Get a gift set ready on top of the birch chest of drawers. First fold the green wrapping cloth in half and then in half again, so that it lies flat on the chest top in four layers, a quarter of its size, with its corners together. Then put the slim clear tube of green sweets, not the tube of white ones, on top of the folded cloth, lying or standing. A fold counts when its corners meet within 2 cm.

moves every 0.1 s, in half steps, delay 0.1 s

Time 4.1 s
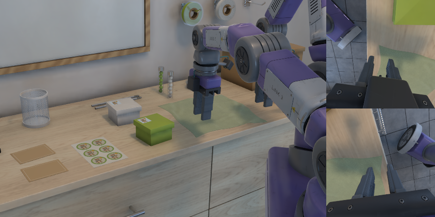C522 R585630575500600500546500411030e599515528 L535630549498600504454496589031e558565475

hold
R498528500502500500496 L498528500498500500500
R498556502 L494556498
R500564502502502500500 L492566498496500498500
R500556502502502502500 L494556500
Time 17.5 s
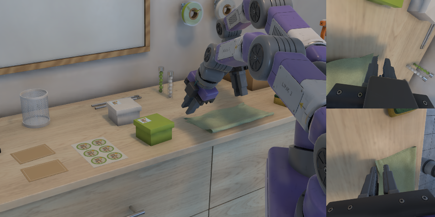C522 R575636611521594474561467428016e579554558 L526633572469584544450446567016e565563477

R508498496501450514500 L509480460497504478500
R508498496503444516506 L514470444495506476500
R512494492503442516500 L518464435495508474500e450426448
R512496490501442516500 L518464435495508472500
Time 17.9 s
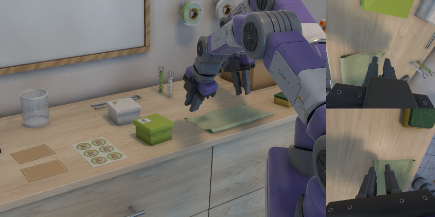C522 R577635610519597484588476458022e584545554 L529627561486589543444457571016e557548469

R512498490501442518500 L516466437495506472500
R512498492503440518504 L516466437495506474500
R514496491503440518500 L516466435495506474500
R512496488501444516500 L514466434497506474500
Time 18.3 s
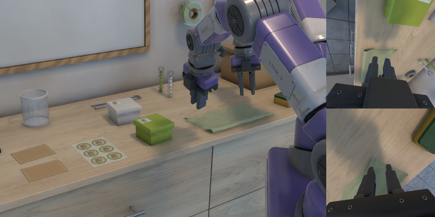C522 R579634608511599492599489501026e591537551 L533620547506591541440471575016e547537456

R510498490502454512500 L512472448497506478500
R508500492502466510500e550492498 L509480462497504484500
R506500494500472510500e574502505 L509484468497504486500
R508498494500472508504e582510505 L509482470497504486500
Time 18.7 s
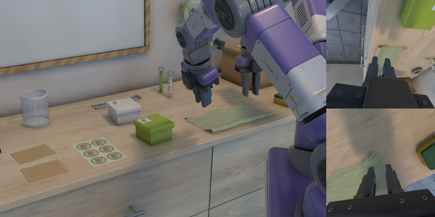C522 R581634606504600495595497530026e601535550 L536614538520590539440480577016e541533448

R504498492500470508500e582518505 L507482468499504486500
R502496494502470510500e588528505 L505482466499504486500
R504498494502470510500e592540505 L507480466497504486500
R506496496502474508500e584548503 L509482470498502488500
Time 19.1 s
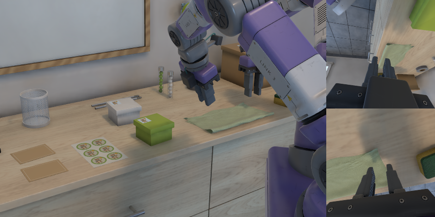C522 R583634604499600496586502551030e620541551 L537610530531588537440488579016e538531442

R504496496502478508500e572552503 L507486476498502490500
R500496498502486506500e548538502 L503492484498502494500
hold
hold
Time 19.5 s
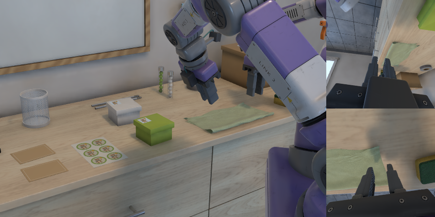C522 R583633604496600497580505560030e630548551 L538608527535587536441491580016e536530439

L500500500
hold
R504516494
R510538486
R515548481498500500500
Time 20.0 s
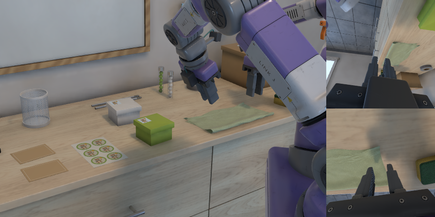C522 R584636603496600497580505560030e631549552 L538608527535587536441491580016e536530439

R515544481
R510532486
R504522494
R500514500
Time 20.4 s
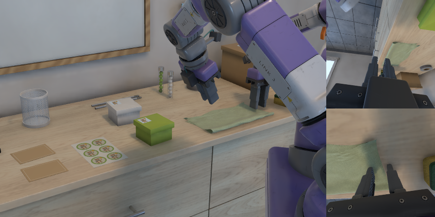C522 R587644599496600496580506560030e633552552 L538608527535587536441491580016e536530439

R498510500
R500506500
R500506500500500502493
R498506498
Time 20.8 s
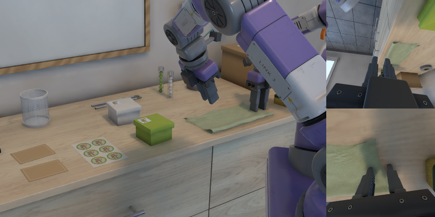C522 R586645599496600497580505560029e633552552 L538608527535587536441491580016e536530439

R494508496498500500485
R492508494
R488506492498500502479
R488506492
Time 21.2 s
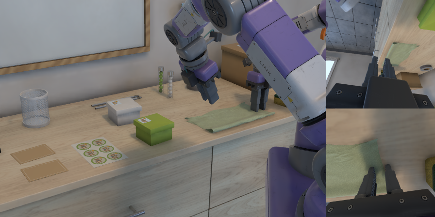C522 R586645599496600497580505560009e633552552 L539608527535587536441491580016e536530439

R492506494500500500495
R492506494
R492506494
hold
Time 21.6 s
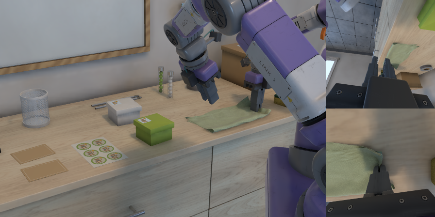C522 R584645598496600497580505560002e632551552 L538608527535587536441491580016e536530439

hold
hold
hold
R500498498
R500486498
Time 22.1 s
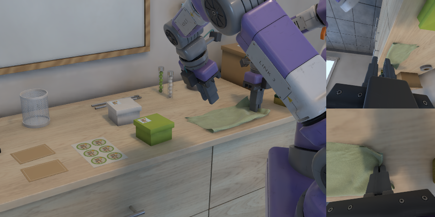C522 R584645598496600497580505560002e632551552 L538608527535587536441491580016e536530439

R496472498e504490492
R492462494
R494472494
hold
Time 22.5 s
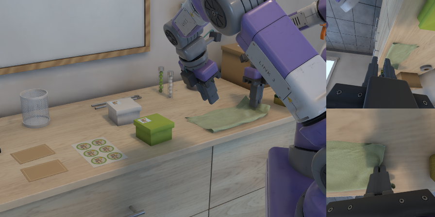C522 R583639597496600497580505560002e632548550 L538608527535587536441491580016e536530439

hold
hold
hold
R498500500
R496496500502500498500
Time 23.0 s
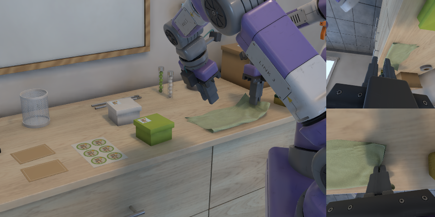C522 R583639596496600497580505560002e632548550 L538608527535587536441491580016e536530439

R492488496506500490500
R482478487515500481500
R465470477523500467500
R449466466529500459500
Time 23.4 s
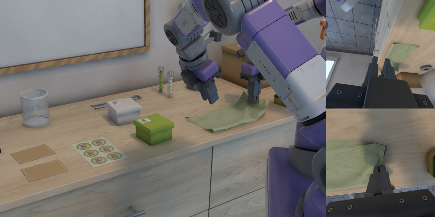C522 R580636595506600504580492559002e623539549 L538608527535587536441491580016e536530439

R432472455532498457500
R418486445529500459500e399506524
R408500441525500469500e401536536
R404512438517500477500e401552536
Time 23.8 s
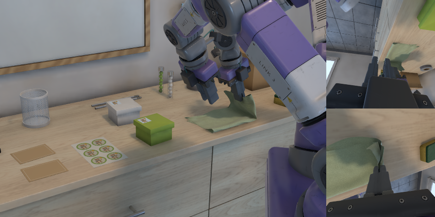C522 R564631584535590526572456554002e601539553 L538608527535587536441491580016e536530439

R408522439511500484500e401560530
R414530443508500490500
R430532453504500494500
R447530464502500496500
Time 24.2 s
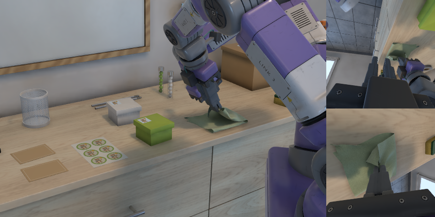C522 R545636571545583534566444550002e581551557 L538608527535587536441491580016e536530439

R461528475
R473524483500500500514
R486514491
hold
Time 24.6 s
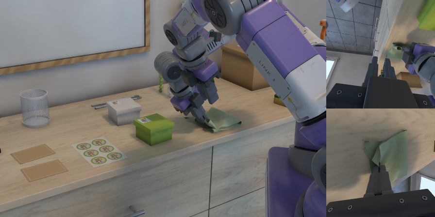C522 R537642566546582534565443549002e574556557 L538608527535587536441491580016e536530439

hold
hold
hold
hold
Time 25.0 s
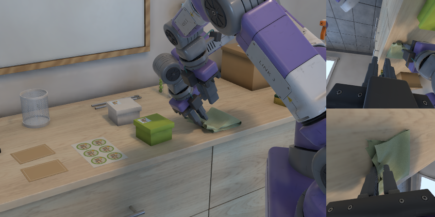C522 R537642566546582534565443549016e574556557 L538608527535587536441491580016e536530439

hold
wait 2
R502502506500500500497
R504504510
R504504508
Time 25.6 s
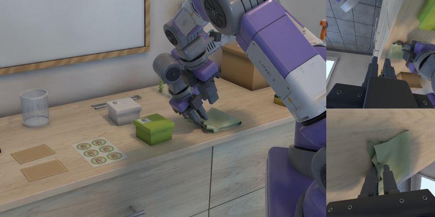C522 R537642567546582534566443549016e575556557 L538608527535587536441491580016e536530439

hold
R500500500500500500486
hold
hold
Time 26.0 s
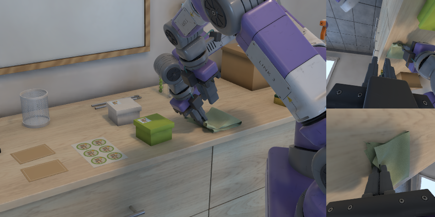C522 R538642568546582534566443549002e575556558 L538608527535587536441491580016e536530439

hold
hold
R500498500500500502500
R500484502500500506500
R502468502500500512500e530472497
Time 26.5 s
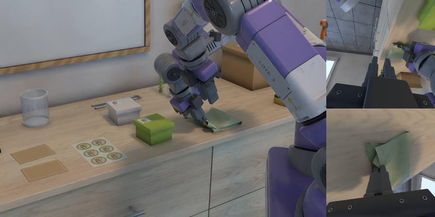C522 R538641568544583534567444549002e576555557 L538608527535587536441491580016e536530439

R502462502499500514500
R502466502498502512500
R500480502
R500494500500500502500
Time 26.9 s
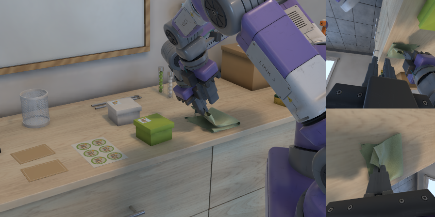C522 R538634568537587533571450550002e582549556 L538608527535587536441491580016e536530439

R500500500
hold
hold
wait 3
R490504512498500498500
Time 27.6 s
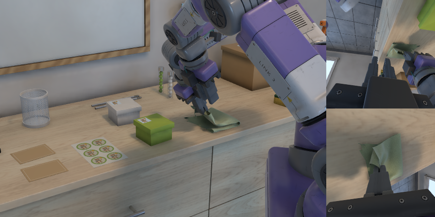C522 R538634568537587533571450550002e582548556 L538608527535587536441491580016e536530439

R483510519496500498500
R494518512496500498500
R510524500496500500500
R522522491496498502500
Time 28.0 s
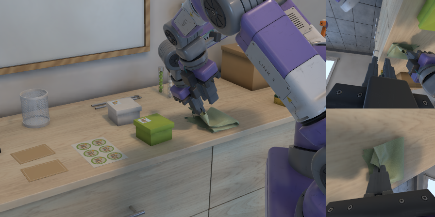C522 R537638571539587531571451551002e580552557 L538608527535587536441491580016e536530439

R528516489494500502500
R526514487e522500505
R520516487
R512510492
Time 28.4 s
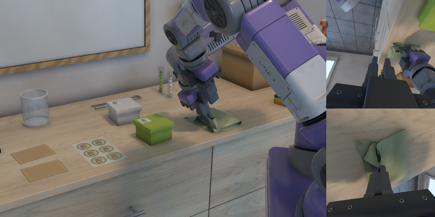C522 R542641568538588529571453552002e584552558 L538608527535587536441491580016e536530439

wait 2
R500500500
R500502498
R494504494500498498500
R490504488502498496500
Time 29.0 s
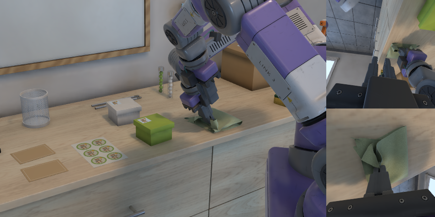C522 R543642567538588528571452552002e584552558 L538608527535587536441491580016e536530439

R487504486506500492500
R484504487506500490500
R482502489506500492500
R486502493506500492500
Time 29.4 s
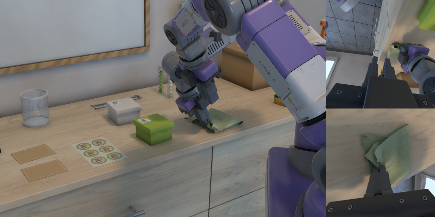C522 R540643564543585532567447551002e577555558 L538608527535587536441491580016e536530439

R490500496
R496500498502500498500
hold
hold
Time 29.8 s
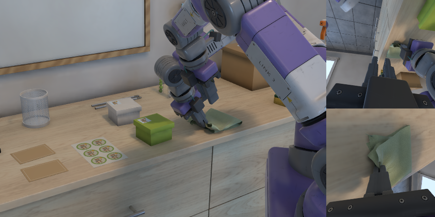C522 R538643564546582534566443549002e574556557 L538608527535587536441491580016e536530439

R502498502500500500511
R506496504500500500514
R508496508
R510496510
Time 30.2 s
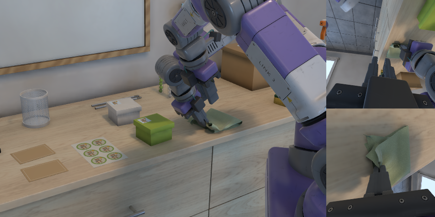C522 R539642565545582534566443549016e575555557 L538608527535587536441491580016e536530439

R504498512
R498500512
R491500514
R487500518
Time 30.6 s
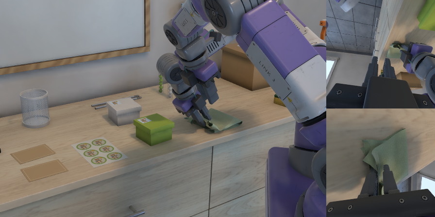C522 R539642567546582534566443549016e576555557 L538608527535587536441491580016e536530439

R487500518
R487500518
R485500515e494514504
R487500516
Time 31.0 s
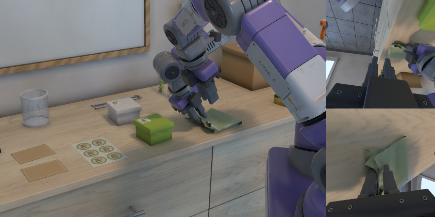C522 R536642571546582534566443549016e574557558 L538608527535587536441491580016e536530439

R494500510
hold
hold
hold
hold
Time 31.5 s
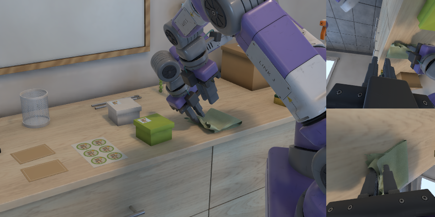C522 R535642572546582534566443549016e574558558 L538608527535587536441491580016e536530439

R494500506502500496500
R490500510
R490500510
R494500510
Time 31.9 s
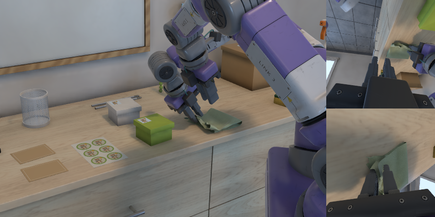C522 R533642574547581535565441549016e572559558 L538608527535587536441491580016e536530439

R496500506
R498500502
R500500500500500498500
R500500500500500498484
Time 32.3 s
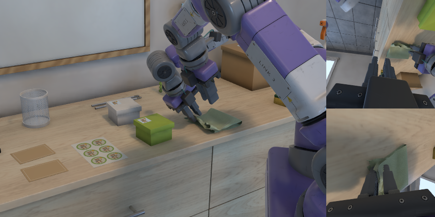C522 R533642575547581535565441549016e571560557 L538608527535587536441491580016e536530439

hold
R500502498
hold
R500500500
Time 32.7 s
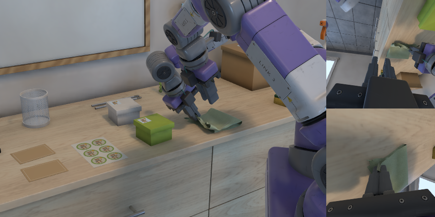C522 R533642575548581535564441549002e571560557 L538608527535587536441491580016e536530439

hold
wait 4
R498500502
R494500506
R492498510
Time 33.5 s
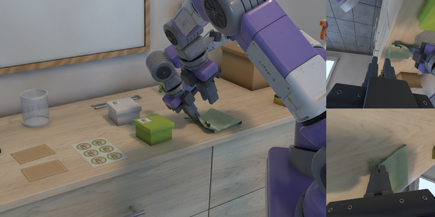C522 R532642575548581535564441549002e571560557 L538608527535587536441491580016e536530439

R492498512
R494500510500500500514
R496500506
hold
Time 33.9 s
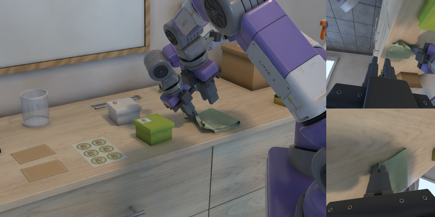C522 R531642577548581535564441549008e570561557 L538608527535587536441491580016e536530439

hold
hold
hold
R488498492502500502500
R475496481
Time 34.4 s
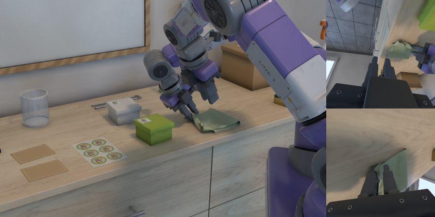C522 R531642577548581535564441548016e570561557 L538608527535587536441491580016e536530439

R469486475498500506500
R475472475494500510505
R487454482487500518500e530468501
R499446486483500521509e554458504
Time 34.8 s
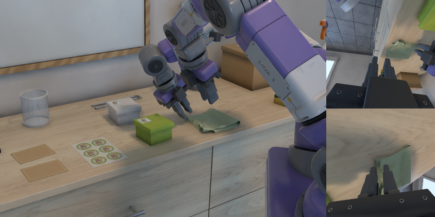C522 R525635571541586531569448551016e570557556 L538608527535587536441491580016e536530439

R504450490483500521500e556458502
R506462494487500518500
R502478498494500510500
hold
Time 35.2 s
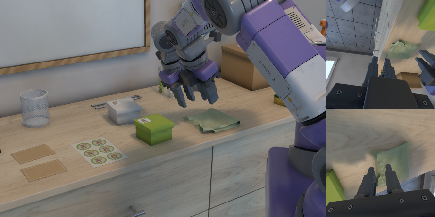C522 R526627570529593523574462555025e580549556 L538608527535587536441491580016e536530439

hold
hold
R508506488494500506495 L500500500
R517514477488500514485
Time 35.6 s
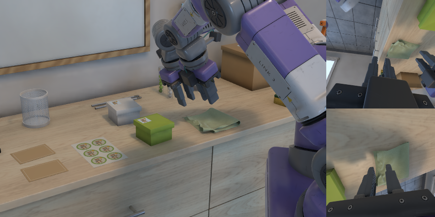C522 R526627569528594522575465556025e581549556 L538608527535587536441491580016e536530439

R525522465481500523500
R530526455477502529475
R526524457477502531500e580494505
R519522463479500527500e572504505
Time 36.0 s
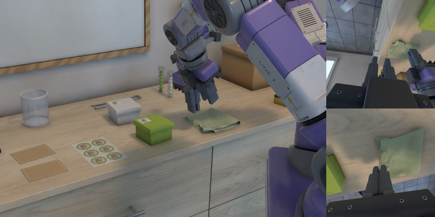C522 R532632561509599507580489559000e596546557 L538608527535587536441491580016e536530439

R517526473485500517500
R515532481492500510500
R510532486494500508500
R506532492496500506500
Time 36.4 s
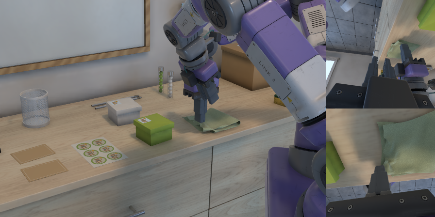C522 R535639556499600498580502559000e604549558 L538608527535587536441491580016e536530439

R504530496
R500526498
R498520500
R500514502
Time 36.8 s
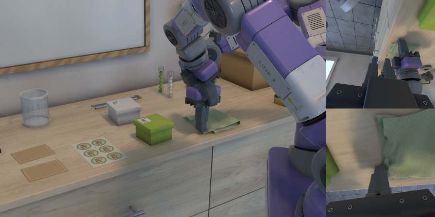C522 R535644555497600498580503559000e603552560 L538608527535587536441491580016e536530439

R502508500
R502504500
R506504498
R512504496
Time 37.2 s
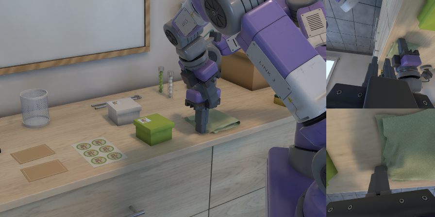C522 R536645555497600498580503559000e604552560 L538608527535587536441491580016e536530439

R516504495
R516504495
hold
R506502498
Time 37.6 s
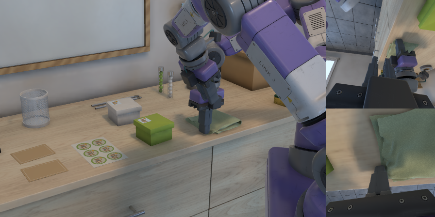C522 R538645554497600498580503559000e605551559 L538608527535587536441491580016e536530439

R504492498e508500500
R502478498498500500525
R496458500
R492444502
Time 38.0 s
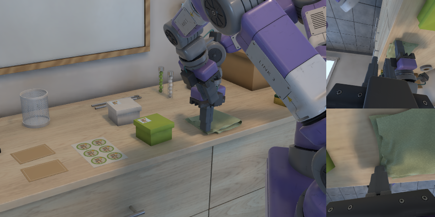C522 R538640554497600497580504559000e607548558 L538608527535587536441491580016e536530439

R490442504
R488448506
R490462508
R494476506
